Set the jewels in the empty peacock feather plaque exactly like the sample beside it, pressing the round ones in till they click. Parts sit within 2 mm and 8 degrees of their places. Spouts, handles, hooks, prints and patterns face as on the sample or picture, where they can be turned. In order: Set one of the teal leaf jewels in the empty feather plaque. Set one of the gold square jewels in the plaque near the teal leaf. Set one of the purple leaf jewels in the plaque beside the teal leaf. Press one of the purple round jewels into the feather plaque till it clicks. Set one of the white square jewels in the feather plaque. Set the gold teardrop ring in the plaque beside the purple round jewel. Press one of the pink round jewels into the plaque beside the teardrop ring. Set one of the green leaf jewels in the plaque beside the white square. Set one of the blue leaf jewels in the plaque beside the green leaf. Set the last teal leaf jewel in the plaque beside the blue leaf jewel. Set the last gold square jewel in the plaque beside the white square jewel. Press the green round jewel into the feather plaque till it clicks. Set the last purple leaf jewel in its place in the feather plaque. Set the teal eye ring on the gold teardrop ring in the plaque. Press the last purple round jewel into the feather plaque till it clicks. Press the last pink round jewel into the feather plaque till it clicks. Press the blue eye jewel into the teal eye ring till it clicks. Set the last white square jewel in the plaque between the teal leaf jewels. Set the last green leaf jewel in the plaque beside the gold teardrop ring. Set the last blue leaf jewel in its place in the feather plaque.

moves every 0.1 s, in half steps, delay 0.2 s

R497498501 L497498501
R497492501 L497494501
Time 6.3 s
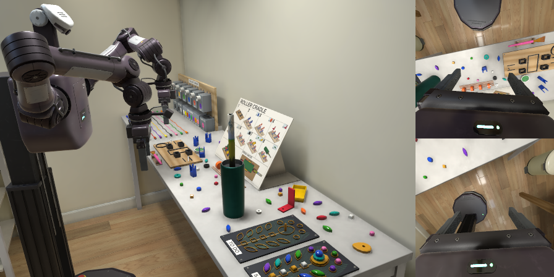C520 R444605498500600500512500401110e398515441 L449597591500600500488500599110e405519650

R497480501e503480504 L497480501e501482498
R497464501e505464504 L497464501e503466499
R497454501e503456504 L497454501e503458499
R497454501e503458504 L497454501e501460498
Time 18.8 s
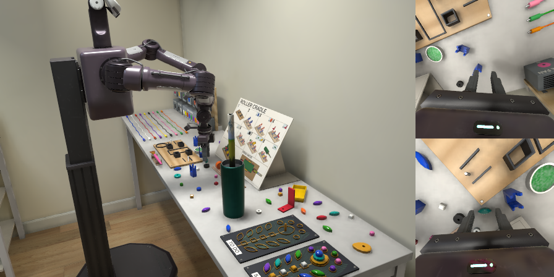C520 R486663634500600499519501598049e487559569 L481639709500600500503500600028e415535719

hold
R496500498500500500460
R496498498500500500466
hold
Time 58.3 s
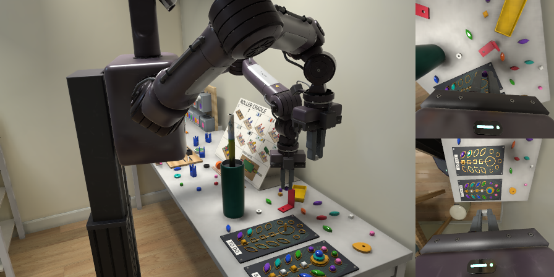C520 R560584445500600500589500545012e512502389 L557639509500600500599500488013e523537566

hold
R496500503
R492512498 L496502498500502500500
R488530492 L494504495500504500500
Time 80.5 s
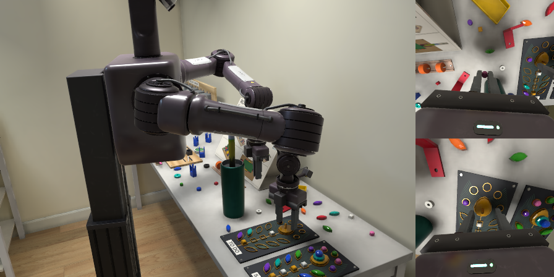C520 R554654481500600500566500425043e541552413 L537639529499600500522500402013e511543589

R533464410499464502500 L539516430501504498500
R535472410499464502500 L538518432498506499500
R534478412500464500500 L538522434
R534480414499464497500e473474454 L537528435500504500500
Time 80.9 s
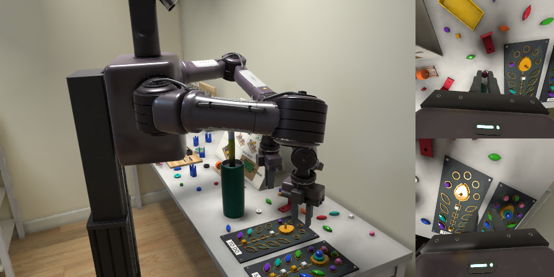C520 R562644462500600500583500444029e535545398 L547643514500600501519501402013e520546574

R534484414498464499500 L535534439501504498500
R535484415500466500500 L532538446499504497500
R530488421500468500500 L523540460
R526490430498472499500 L515538474500502500500
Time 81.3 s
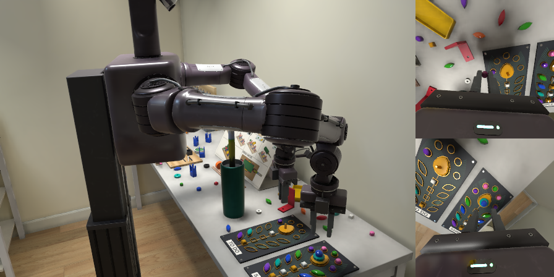C520 R570641443500600500595500468029e529540387 L555650500500600501515501401013e525551559

R518492453498480499500 L508528488
R510494474500486500500 L502518496
R503496488 L499508502
hold
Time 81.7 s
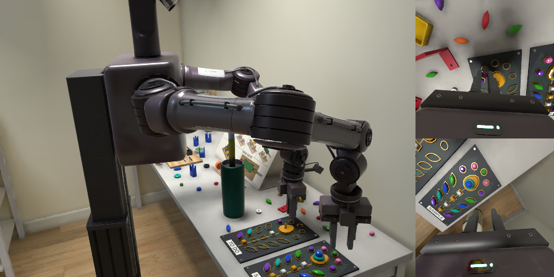C520 R576639429500600501599500487029e526539383 L559658495500600501514501401013e526555552

hold
hold
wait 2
R497498505 L497500505
hold
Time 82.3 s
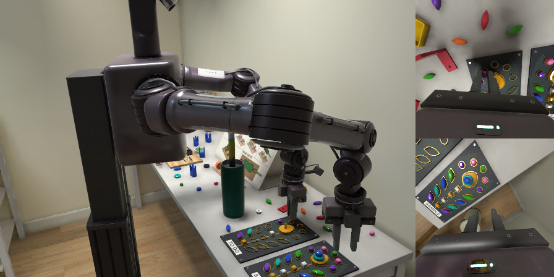C520 R576639428500600500599500488029e525539383 L559658495500600501514501401013e526556552

R496498503
L496498503
hold
hold
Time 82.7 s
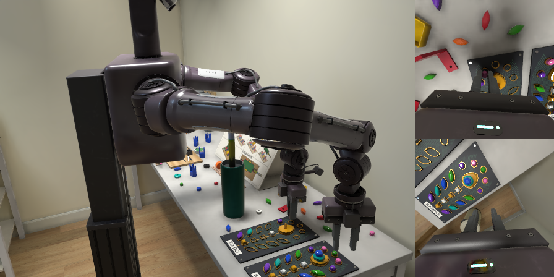C520 R576639429500600500599500488029e526539383 L559658495500600501514501401013e525556552

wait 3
L497504501
L497510501498500499500
L497518501
L499524502
L499526502
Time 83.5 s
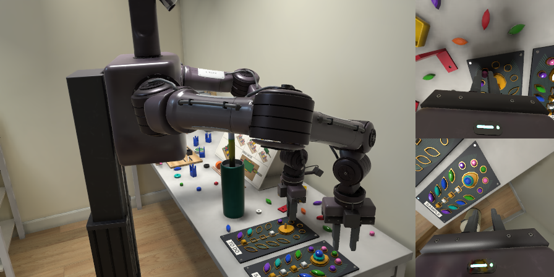C520 R576639429500600500599500488029e526539383 L559660495500600500514500401013e525557552

L497524501
R499500502 L496530503
L496534503
hold
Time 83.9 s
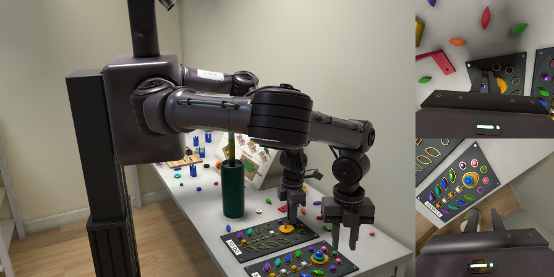C520 R575638429500600500599500488029e526539383 L559662495501600500514500401013e525558551

hold
L496530503
hold
L496528503
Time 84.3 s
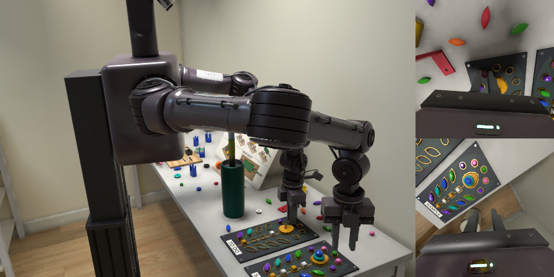C520 R576639429500600500599500488029e526540384 L559663495500600500514500401013e525559551

L496516503
L496504503
L496500503
L497496501e503492495
hold
